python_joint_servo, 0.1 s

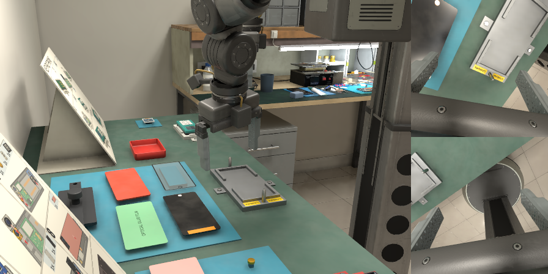R joints 101 -13 -101 118 -73 3 -140, 313 50 209, 0 0 -100, 0 -100 0, 110. L joints 81 68 -104 125 -65 -8 92, 356 361 113, -3 -19 -98, -78 -60 15, 110. Torso joints 815. Camera 363 1089 390, 5 -95 -32, -100 -6 0
right.servo_j([1.763, -0.229, -1.764, 2.054, -1.275, 0.058, -2.439])
right.gripper.move(0.110)
left.servo_j([1.414, 1.183, -1.814, 2.188, -1.139, -0.131, 1.611])
left.gripper.move(0.110)
torso.move(0.815)

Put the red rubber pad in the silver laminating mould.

right.servo_j([1.764, -0.229, -1.763, 2.054, -1.275, 0.058, -2.439])
left.servo_j([1.538, 1.128, -1.930, 2.185, -1.157, -0.142, 1.551])
